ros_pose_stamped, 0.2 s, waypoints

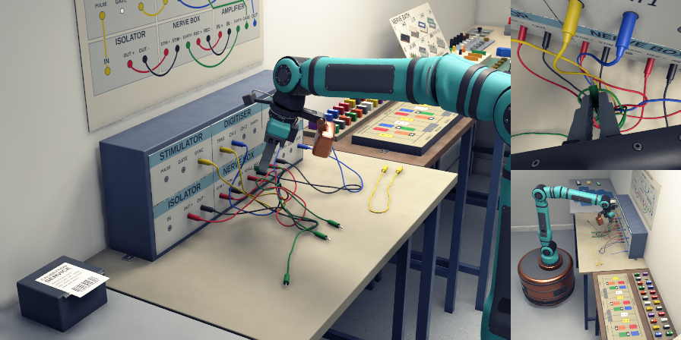R 672 46 139, 26 21 -94, 66 -75 1, 10. Camera -421 1144 760, 66 -65 -38, -70 -71 -2
pose: {position: {x: 0.6721, y: 0.0464, z: 0.1389}, orientation: {x: -0.922, y: -0.347, z: -0.161, w: 0.054}}
gripper: {position: 0.0098}

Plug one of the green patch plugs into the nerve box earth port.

pose: {position: {x: 0.7094, y: 0.0270, z: 0.1340}, orientation: {x: -0.957, y: -0.165, z: -0.236, w: 0.038}}
gripper: {position: 0.0004}
